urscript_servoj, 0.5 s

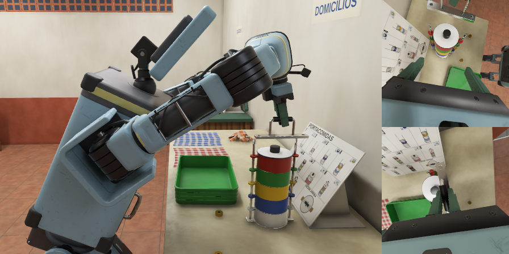R joints 151 18 -99 86 110 -90 66, 529 -63 366, 24 -1 -97, -1 -100 1, 15. L joints 130 39 -74 89 120 -88 -33, 518 127 372, 0 -53 -85, -100 0 0, 100. Torso joints 410. Base. Camera 189 -928 580, 7 97 -25, 100 -7 0
servoj([2.6403, 0.3212, -1.7355, 1.4933, 1.9192, -1.5634, 1.1487]) # right
rq_move(220) # right
servoj([2.2690, 0.6860, -1.2932, 1.5447, 2.0858, -1.5387, -0.5752]) # left
rq_move(24) # left
set_torso([0.410])
set_base([0.000, 0.000, 0.0000])

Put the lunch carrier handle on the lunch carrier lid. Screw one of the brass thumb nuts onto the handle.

servoj([2.6280, 0.2178, -1.7348, 1.4292, 1.9236, -1.5460, 1.1859]) # right
rq_move(255) # right
servoj([2.2680, 0.6865, -1.2932, 1.5456, 2.0858, -1.5377, -0.5749]) # left
